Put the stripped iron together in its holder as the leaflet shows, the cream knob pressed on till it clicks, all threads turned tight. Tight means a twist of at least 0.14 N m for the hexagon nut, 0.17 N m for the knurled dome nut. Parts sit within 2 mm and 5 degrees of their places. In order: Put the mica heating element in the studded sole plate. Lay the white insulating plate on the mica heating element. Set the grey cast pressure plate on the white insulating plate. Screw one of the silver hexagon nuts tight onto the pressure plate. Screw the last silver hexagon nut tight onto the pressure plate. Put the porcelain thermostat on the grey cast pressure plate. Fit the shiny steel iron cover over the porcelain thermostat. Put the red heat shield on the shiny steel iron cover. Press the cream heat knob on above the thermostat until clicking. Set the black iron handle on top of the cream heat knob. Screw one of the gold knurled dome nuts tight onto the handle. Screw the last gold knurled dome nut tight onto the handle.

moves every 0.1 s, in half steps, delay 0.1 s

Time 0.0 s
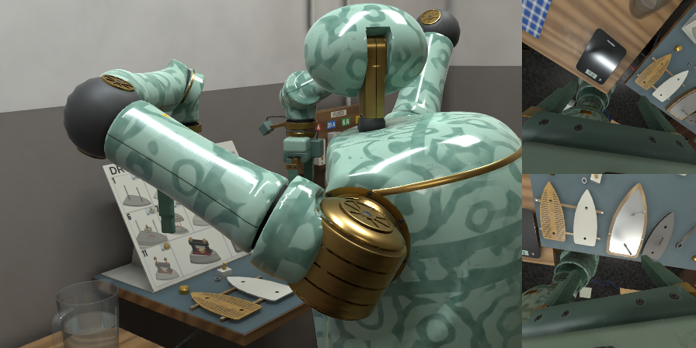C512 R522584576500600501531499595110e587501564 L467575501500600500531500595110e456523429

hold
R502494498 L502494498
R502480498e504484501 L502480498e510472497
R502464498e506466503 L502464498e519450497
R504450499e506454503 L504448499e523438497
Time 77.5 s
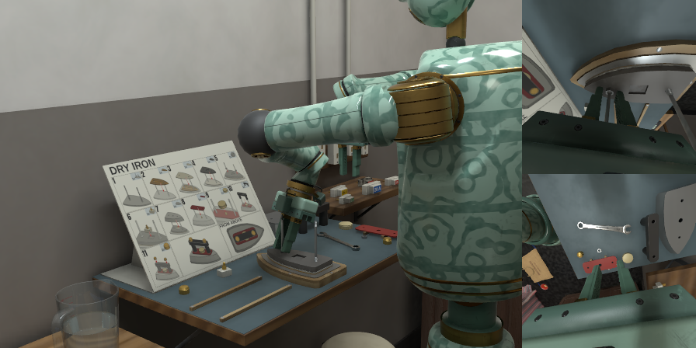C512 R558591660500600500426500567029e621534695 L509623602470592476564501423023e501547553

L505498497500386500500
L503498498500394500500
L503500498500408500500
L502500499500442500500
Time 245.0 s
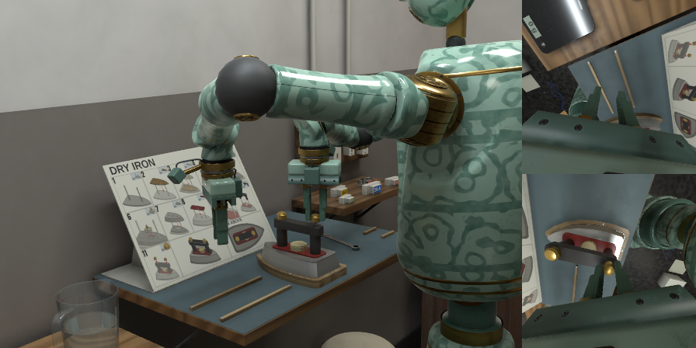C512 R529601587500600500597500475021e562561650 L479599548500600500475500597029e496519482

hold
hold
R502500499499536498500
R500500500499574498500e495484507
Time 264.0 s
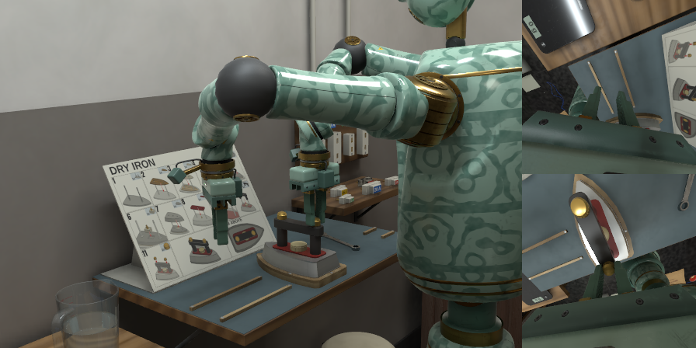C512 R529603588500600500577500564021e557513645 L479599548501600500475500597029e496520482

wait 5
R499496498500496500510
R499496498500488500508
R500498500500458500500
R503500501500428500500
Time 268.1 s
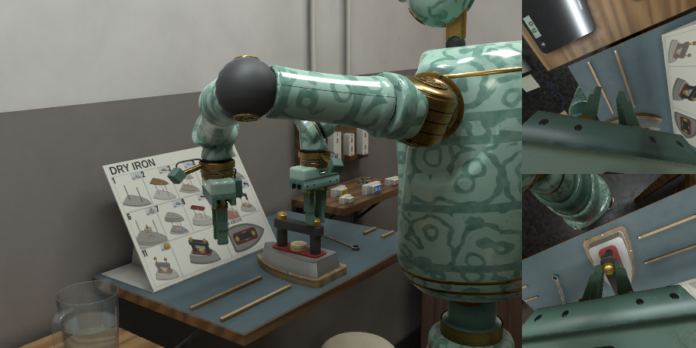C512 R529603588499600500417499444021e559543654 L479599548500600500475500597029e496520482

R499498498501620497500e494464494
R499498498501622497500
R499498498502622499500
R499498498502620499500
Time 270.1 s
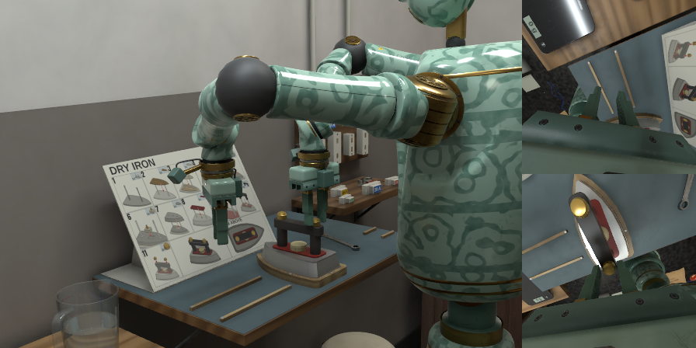C512 R529603588500600500577500563028e557513645 L479599548500600500475500597029e496520482

R500500500500482500500
R500500500500450500500
R500498500500422500500
R500500500501404502500
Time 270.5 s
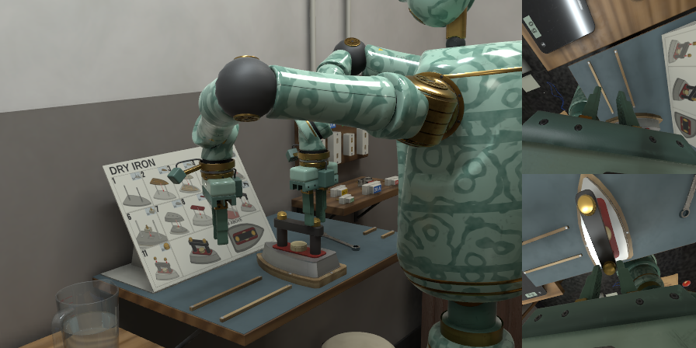C512 R529603588500600500566500575028e557514645 L479599548500600500475500597029e496520482

R500500500499396503500
R502500499498394501500
R503498501500394500500e502546520
R503500501500394500500
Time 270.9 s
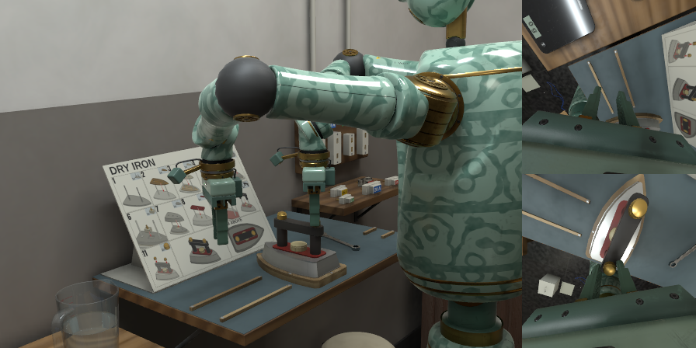C512 R528603588500600500500500600028e557522649 L479599548500600500475500597029e496520482

R500500500498394501500
R500500500499394503500
R500500500499392503500
R502500499501392502500
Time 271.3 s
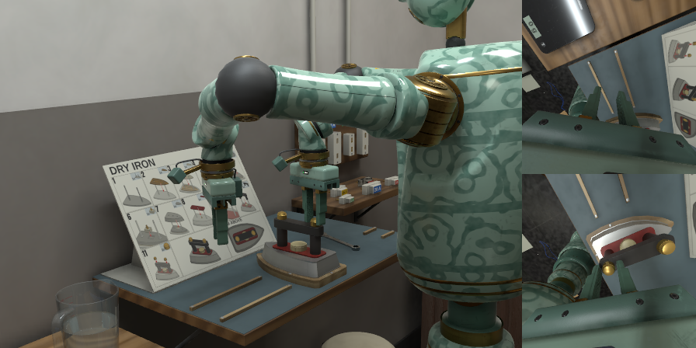C512 R528603588500600500431500572028e557531652 L479599548500600500475500597029e496520482

R502500499500394500500
R502498499498394501500
R500498500498400501500
R500500500499410503500
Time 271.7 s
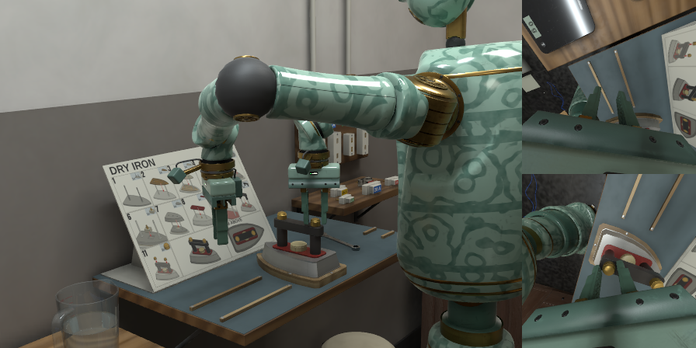C512 R529603588500600500400500503028e558537653 L479599548500600500475500597029e496520482

R500500500501434502500
R502500499501468502500
R502500499500492500500
hold
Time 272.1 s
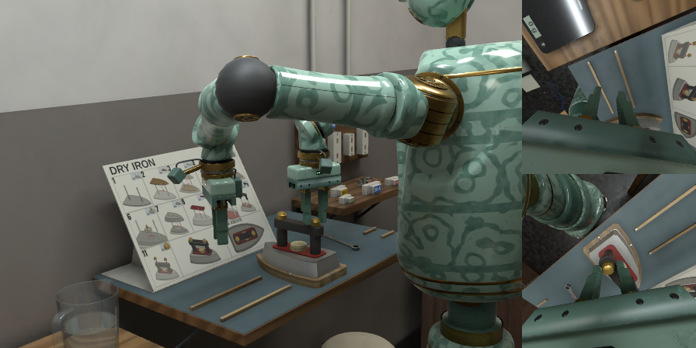C512 R528603588500600500410500457028e558541653 L479599548500600500475500597029e496520482

hold
R501500502500500500488
hold
R500498500
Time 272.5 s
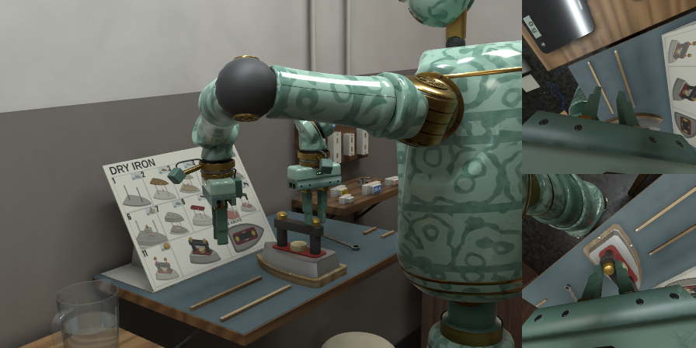C512 R529603588500600500410500456021e558541654 L479599548500600500475500597029e496520482

hold
R500498500500514500493
R500498500500538500500
R500498500500562500504
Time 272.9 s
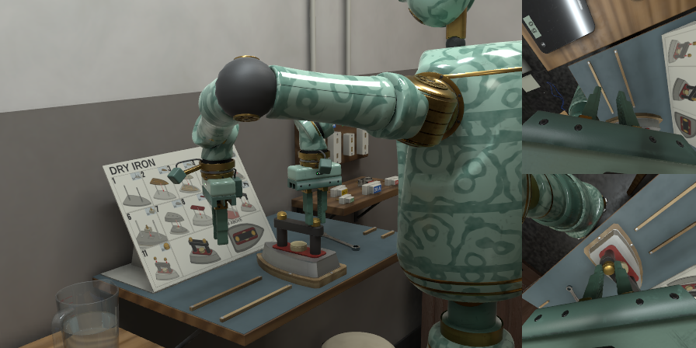C512 R529603588500600500407500463021e558541654 L479599548500600500475500597029e496520482

R500498500502576499500e497482495
R500498500502570499500
R500498500500550500500
R500498500500534500500
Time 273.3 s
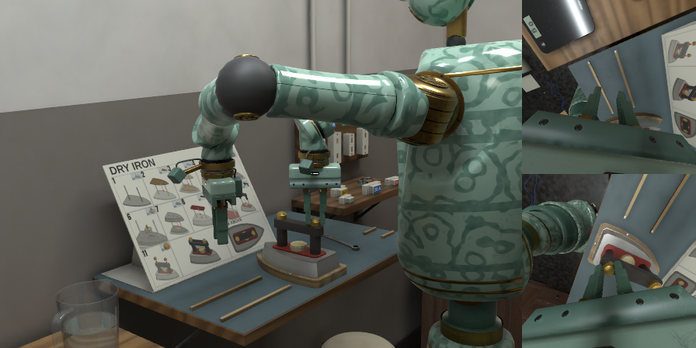C512 R529603588500600500401500511021e558537653 L479599548500600500475500597029e496519482

R500498500500528500500
R500498500500526500500
R500498500500528500500
R500498500502540499500
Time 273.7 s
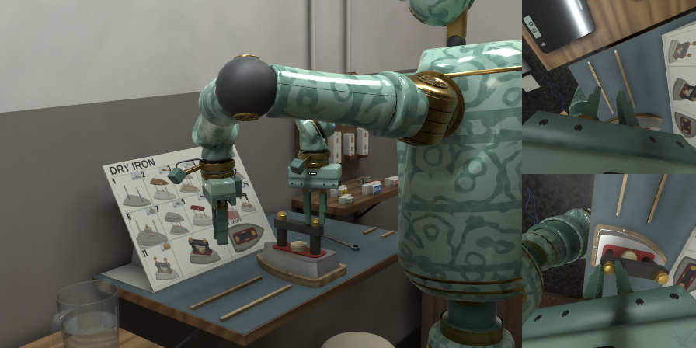C512 R529603588499600500405499531021e558535653 L479599548500600500475500597029e496519482

R500498500501562497500
R500498500499578498500
R500498500500582500500
R500498500502570499500
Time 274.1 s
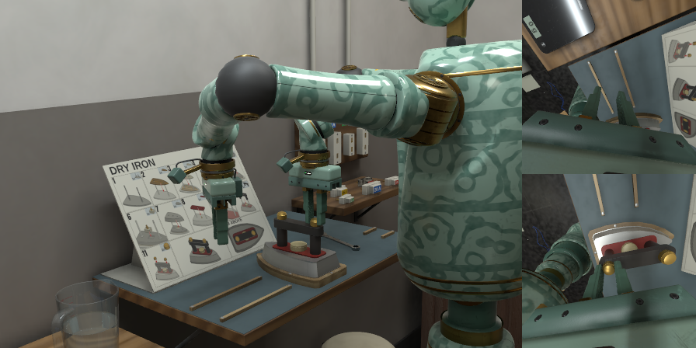C512 R529603588500600500429500570021e557531652 L479599548500600500475500597029e496519482

R500498500502550499500
R500498500500536500500
R500498500500528500500
R500498500500528500500
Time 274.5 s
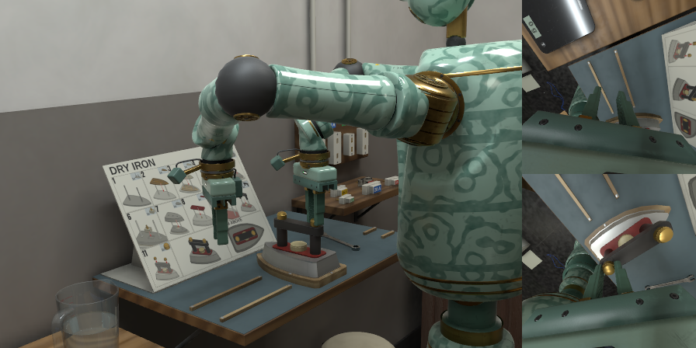C512 R529603588500600500458500591021e557527651 L479599548500600500475500597029e496519482

R500498500500528500500
R500498500500540500500
R500498500500560500500
R500498500500564500500e500484496
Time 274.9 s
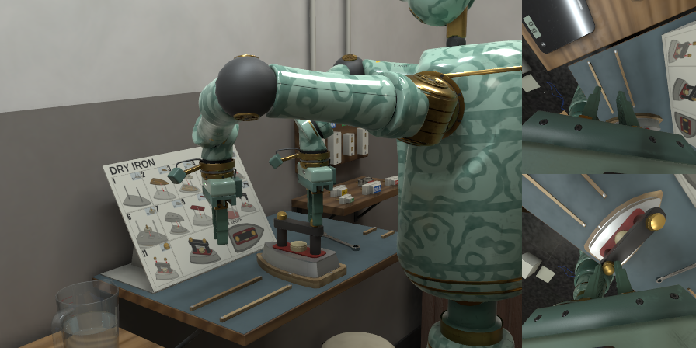C512 R529603588500600500483500598021e557524650 L479599548500600500475500597029e496519482

R500498500500550500500
R500498500500536500500
R500500500500490500500
hold
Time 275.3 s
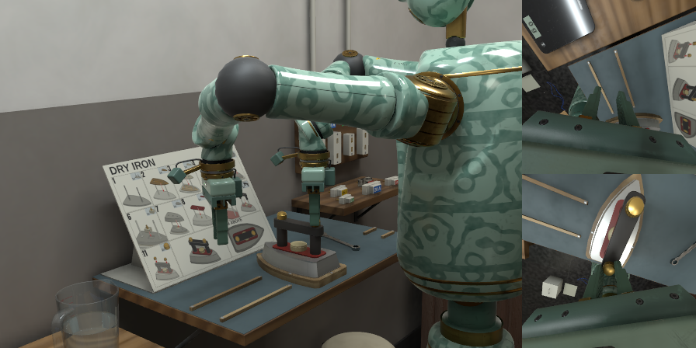C512 R528603588500600500514500599020e557521649 L479599548501600500475500597029e496520482

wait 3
R503500501500500500490
hold
R502500499500502500500
R502500499500508500500
R502500499500514500500
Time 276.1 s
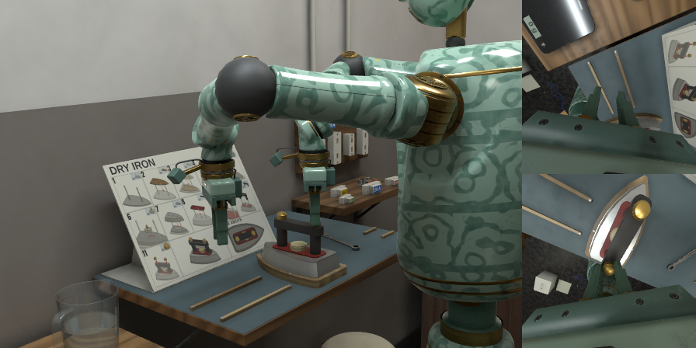C512 R528603588500600500505500600020e557522649 L479599548501600500475500597029e496520482

R502500499500518500500
R502500499500520500500
R502500499500520500500
R502500499500516500500
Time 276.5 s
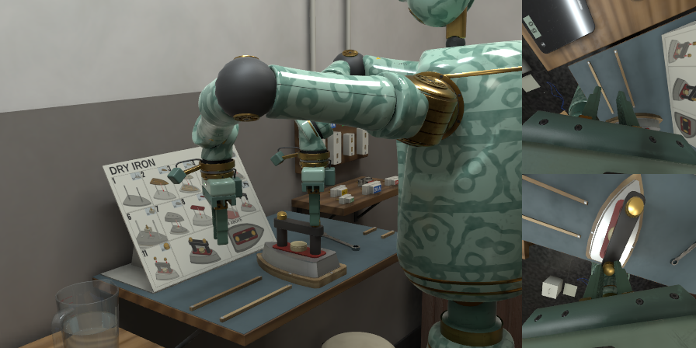C512 R528603588500600500516500599020e557521649 L479599548500600500475500597029e496519482

hold
R502500499500504500500
hold
hold
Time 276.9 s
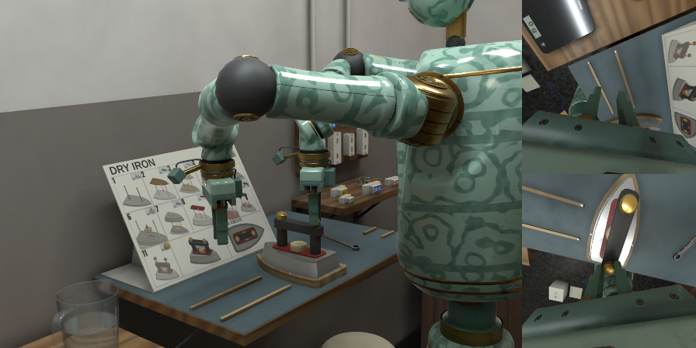C512 R529603588500600500523500597020e557520649 L479599548501600500475500597029e496520482

R502500499500506500500
R502500499500510500500
R502500499500512500500
R502500499500514500500
R502500499500514500500
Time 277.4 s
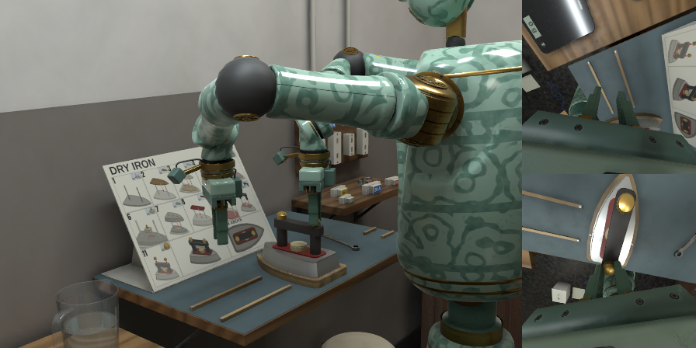C512 R529603588499600500528500596020e557520648 L479599548500600500475500597029e496519482

R502500499500512500500
hold
hold
hold
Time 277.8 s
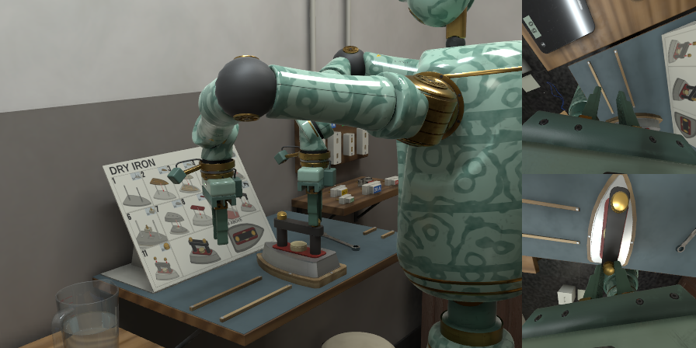C512 R529603588499600500534500594020e557519648 L479599548500600500475500597029e496519482

R500500500499502498510
R500500500499502498509
hold
hold
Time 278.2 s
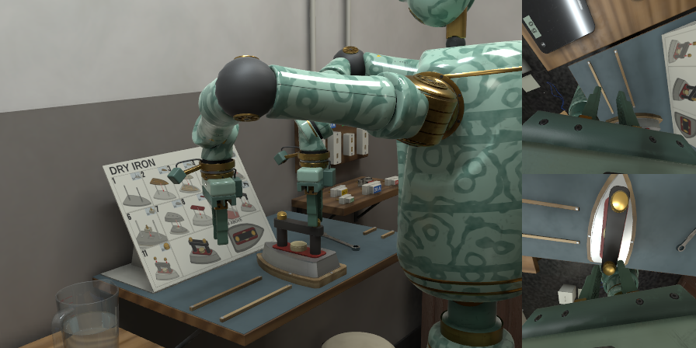C512 R529603588500600500535500594030e557519648 L479599548500600500475500597029e496520482

hold
hold
R503478501
R505458504
R517458529
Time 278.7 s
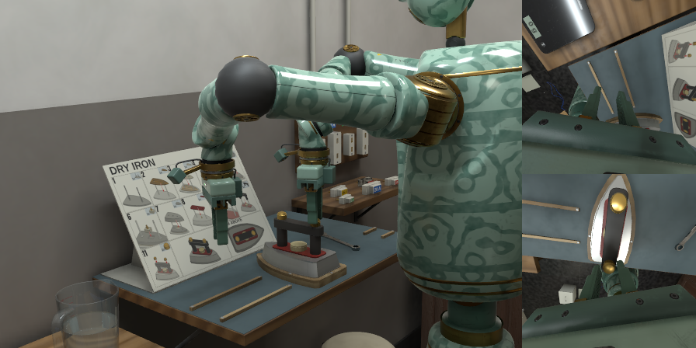C512 R529600588500600500535500594029e557518648 L479599548501600500475500597029e496520482

R534470559
R547488584
R552502593500500500508
R554508593
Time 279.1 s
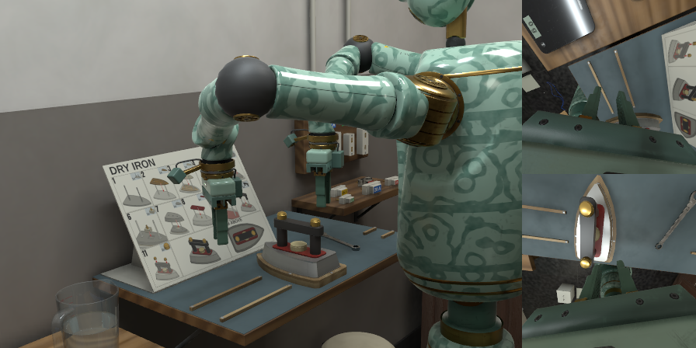C512 R536595601500600499535501594030e564512659 L479599548501600500475500597029e496520482

R555510595502500499508
R554510596e581510580
R553510594502500499508e585520575
R551510588e585518562
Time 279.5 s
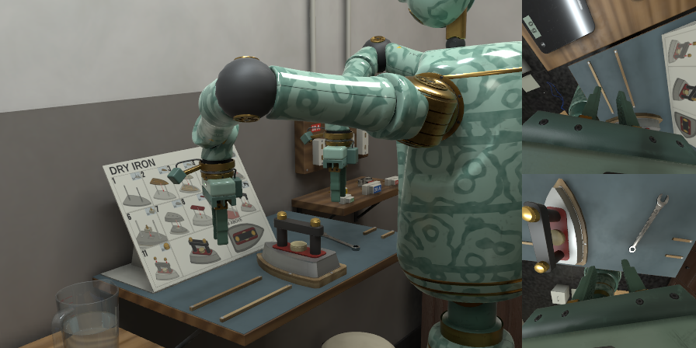C512 R547597621499600499535501594053e579513676 L479599548501600500475500597029e496520482

R545508578502500499507
R536508558
R523504540
R510502522
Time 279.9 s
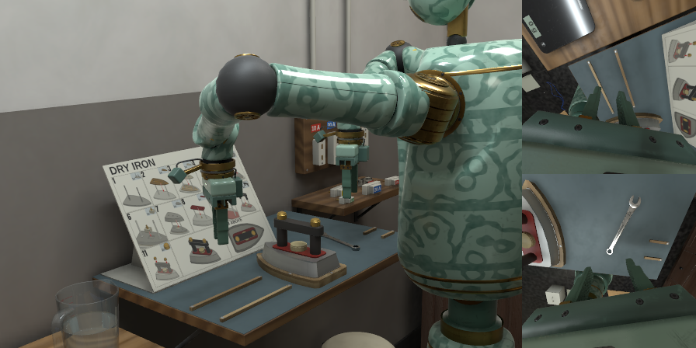C512 R555599635500600500535500594060e596516687 L479599548500600500475500597029e496519482

R504500507
hold
hold
hold
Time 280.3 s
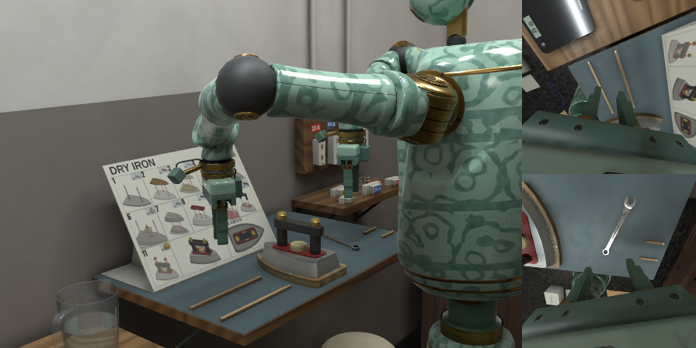C512 R556599637500600500535500594060e599517688 L479599548500600500475500597029e496519482

hold
hold
hold
hold
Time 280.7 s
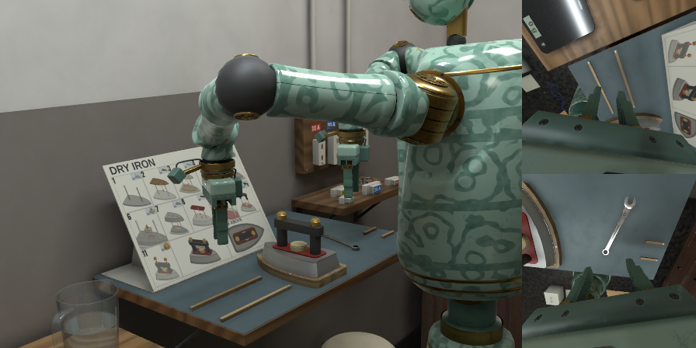C512 R556599637500600500535500594060e599517688 L479599548500600500475500597029e496519482

hold
hold
hold
hold
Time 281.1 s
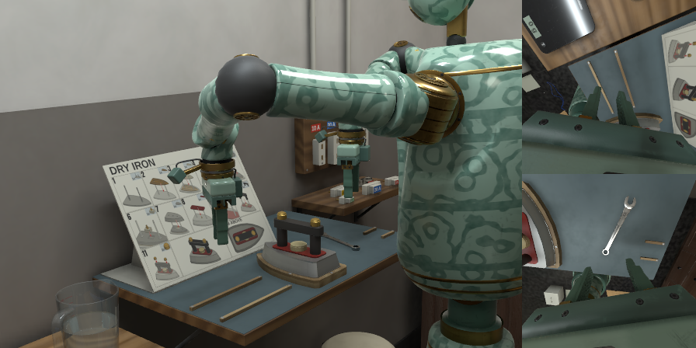C512 R556599637500600500535500594060e599517688 L479599548500600500475500597029e496519482

done
